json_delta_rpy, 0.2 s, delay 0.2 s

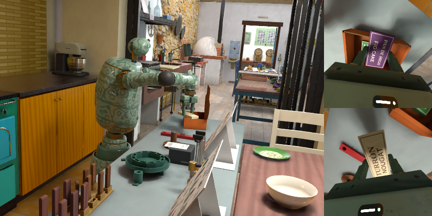R 501 -162 917, 0 0 -100, 78 62 -1, 56. L 508 76 914, -2 1 -100, 0 100 1, 56. Base. Camera 434 -2171 1372, -5 98 -21, 100 6 7

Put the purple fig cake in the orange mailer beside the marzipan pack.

{"right": {"grip": 0.49}, "left": {"grip": 0.49}, "base": {"forward": 2.6, "left": 15.8, "turn_left": 0.1}}
